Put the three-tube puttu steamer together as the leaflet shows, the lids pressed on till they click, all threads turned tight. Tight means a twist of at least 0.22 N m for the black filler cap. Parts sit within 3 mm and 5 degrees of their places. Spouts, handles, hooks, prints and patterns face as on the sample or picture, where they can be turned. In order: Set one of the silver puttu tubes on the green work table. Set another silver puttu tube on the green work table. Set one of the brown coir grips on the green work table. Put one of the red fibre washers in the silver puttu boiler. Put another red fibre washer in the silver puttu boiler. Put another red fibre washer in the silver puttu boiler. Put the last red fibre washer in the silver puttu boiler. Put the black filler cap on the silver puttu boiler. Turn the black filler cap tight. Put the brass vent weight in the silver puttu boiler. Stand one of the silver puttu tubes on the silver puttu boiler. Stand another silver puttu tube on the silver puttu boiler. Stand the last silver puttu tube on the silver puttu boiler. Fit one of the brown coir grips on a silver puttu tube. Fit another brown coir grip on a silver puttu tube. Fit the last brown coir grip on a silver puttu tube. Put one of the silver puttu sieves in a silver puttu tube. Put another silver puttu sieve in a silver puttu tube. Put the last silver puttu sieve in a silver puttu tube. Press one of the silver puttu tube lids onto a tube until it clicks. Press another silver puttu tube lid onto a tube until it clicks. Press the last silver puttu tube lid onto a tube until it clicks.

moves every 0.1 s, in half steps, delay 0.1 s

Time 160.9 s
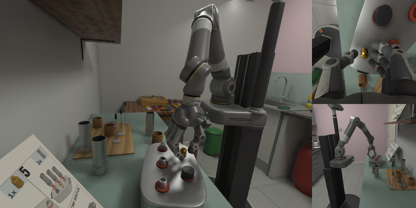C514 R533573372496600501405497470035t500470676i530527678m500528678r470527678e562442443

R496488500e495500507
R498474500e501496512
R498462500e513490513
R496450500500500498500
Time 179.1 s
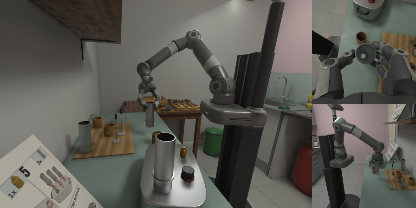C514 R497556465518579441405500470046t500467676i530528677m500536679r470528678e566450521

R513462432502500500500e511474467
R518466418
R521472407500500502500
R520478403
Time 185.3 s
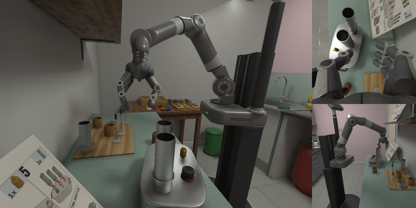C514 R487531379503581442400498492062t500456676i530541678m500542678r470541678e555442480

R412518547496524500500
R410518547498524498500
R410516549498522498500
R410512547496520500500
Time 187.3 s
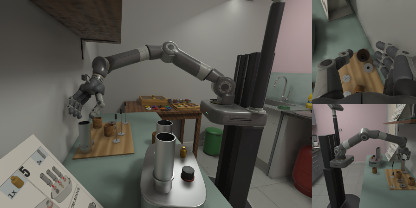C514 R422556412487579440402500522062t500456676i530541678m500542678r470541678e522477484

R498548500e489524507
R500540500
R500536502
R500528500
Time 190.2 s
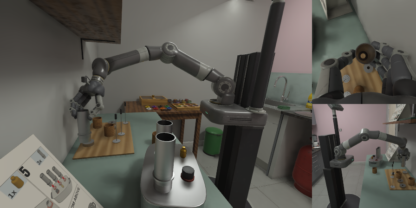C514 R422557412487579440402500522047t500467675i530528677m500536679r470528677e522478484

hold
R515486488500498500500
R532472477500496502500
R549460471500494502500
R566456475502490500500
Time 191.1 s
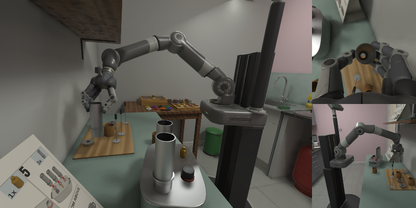C514 R443545406491580440401498513047t500467675i530528677m500536679r470528677e535460487

R598468492502486500500e558452514
R595472480502486498500
R593482469502486498500
R597488460502488500500
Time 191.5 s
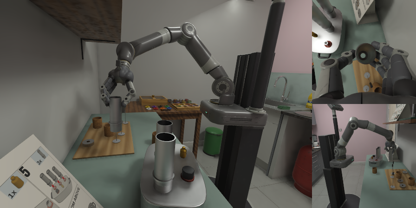C514 R464538404495581441400497503047t500467675i530528677m500536679r470528677e549448490

R598494460500490500500
R601498462500494500500
R599500466
R599502466500498498500
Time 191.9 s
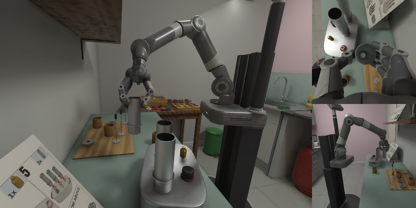C514 R486536395499581441400496496047t500467675i530528677m500536679r470528677e561439486

R593502469
R584504474e553476485
R568506479
R549506485
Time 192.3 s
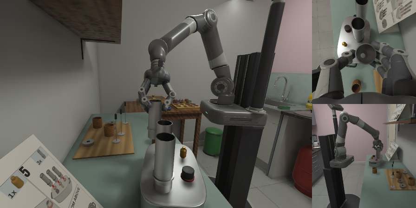C514 R507537388499581442400496496047t500467675i530528677m500536679r470527677e575432482

R525504493
hold
hold
hold
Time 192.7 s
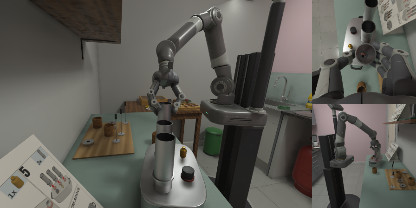C514 R514538386499581441400496496047t500467675i530528677m500536679r470527677e580431480

R500510498504500500500i500498499m500486496r500499500
R500520498506500501500
R500520498
R500516500
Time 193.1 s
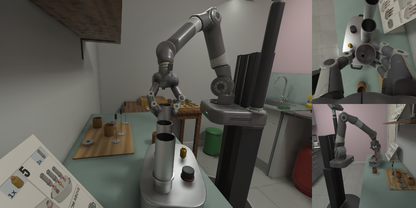C514 R514541386500582443400496495046t500466675i530527677m500536678r470527677e578431480

R502516500
R500516500
R500516502
R500520502
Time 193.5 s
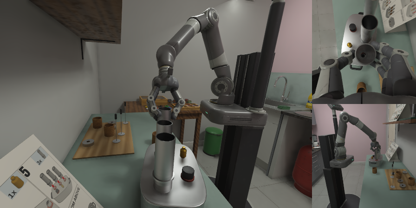C514 R514544385499582443400496495046t500466675i530527677m500536678r470527677e575432480

R500522500502500500500
R500522500
hold
R500508502
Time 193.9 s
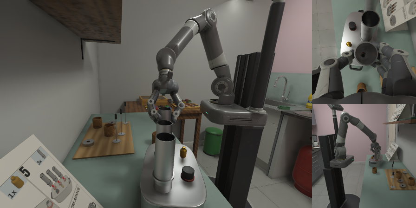C514 R514548385499583444400496495046t500466675i530527677m500535678r470527677e572433481

hold
hold
R500498502
R500492502
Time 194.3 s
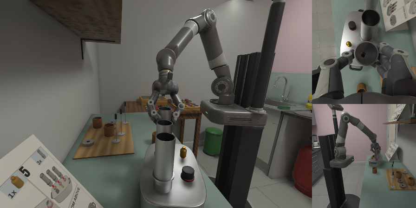C514 R514548386499583444400496495046t500466675i530527677m500535678r470527677e572433481

R500486500
R500482500
R500482500
R500484500
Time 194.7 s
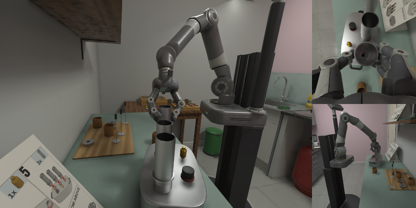C514 R514545386499583444400496495046t500466675i530527677m500535678r470527677e574432480

R500488500
hold
hold
hold
R498508500502500500500
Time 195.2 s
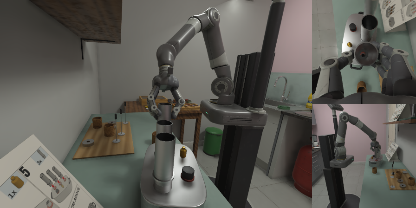C514 R514543386499583444400496495046t500466675i530527677m500535678r470527677e576432479

R498516500504500502500
R498518500504500502500
R500514502
R500514502
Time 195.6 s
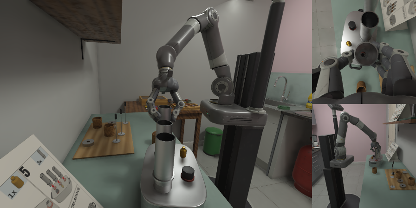C514 R514546386499584446400496495046t500466675i530527677m500535678r470527677e574432479

R500516502
R500516500
R500516500
R500516500
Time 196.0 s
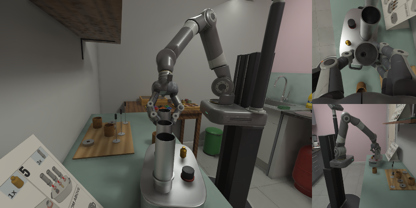C514 R514550386499584446400496495046t500466675i530527677m500535678r470527677e571433479

R500516500
hold
R500502502
hold
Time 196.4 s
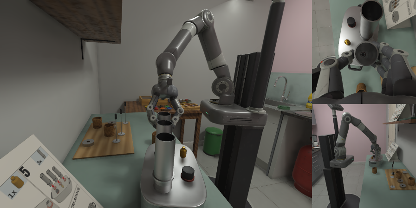C514 R514553386499584446400496495046t500466675i530527677m500535678r470527677e569434480

hold
Rt500507499i500499500m500491499r500499500
Rt500502500i500499500m500497500
Rt500499500i500501500m500501500r500501500
Rt500498500i500502500m500502500r500503500
Rt500497500i500504500m500503500r500504500
Rt500496500i500505500m500504500r500505500
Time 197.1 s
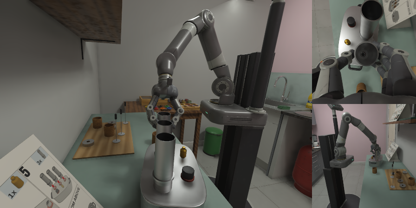C514 R514553386499584446400496495050t500465676i530528677m500538678r470528677e569434480

R500500500t500492500i500511501m500507500r500512501
Ri500511501m500504500
Rm500501500
Rr500504500
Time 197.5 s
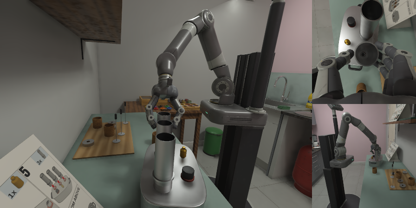C514 R514553386499584446400496495062t500458676i530539678m500543678r470539678e568435480

hold
R498494500i500501500m500499500
R494488501
R496474500
R498460500
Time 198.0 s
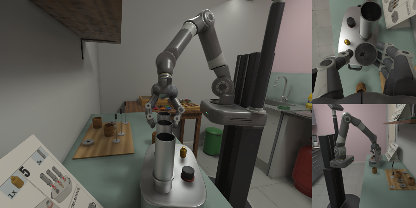C514 R513552386499584446400495495062t500457676i530541678m500542678r470541678e569434480

R500448498
R500442500
R499450508
R498466516
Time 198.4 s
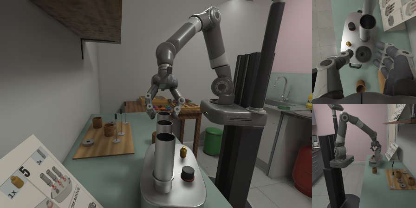C514 R513541386499584446400495495062t500457676i530541678m500542678r470541678e578431477

R497488534498496498500
R495506553498494498500e504500522
R493518571496494498500
R494524583496494496500
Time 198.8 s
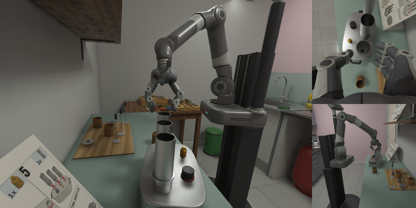C514 R512537393500584446400496493062t500457676i530541678m500542678r470541678e583430479

R495534591496492496500
R493546593496490496500
R495558589496490496500
R494568581496490496500
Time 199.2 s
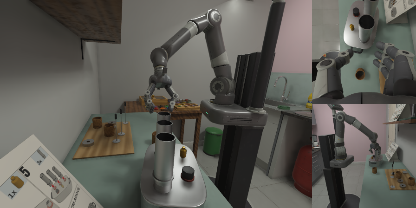C514 R511545413505582443401497487062t500457676i530541678m500542678r470541678e580432489

R495576573496490496500
R495580569498492496500
R496578561500494498500
R497572549500496498500
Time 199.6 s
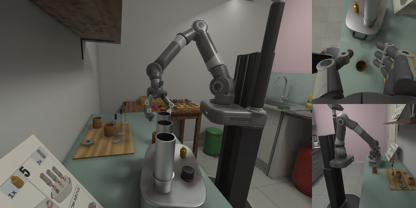C514 R510562430512579440402499480062t500457676i530541678m500542678r470541678e568441505

R496562539
R495550533
R498528518502500502500
hold
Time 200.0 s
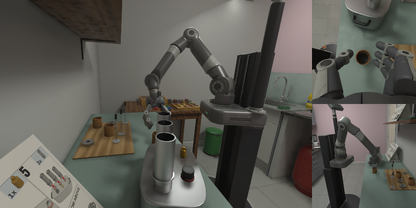C514 R509576439514578439402500478062t500457676i530541678m500542678r470541678e559450514

hold
hold
hold
R500520500t500495500i500505500m500504500r500504500
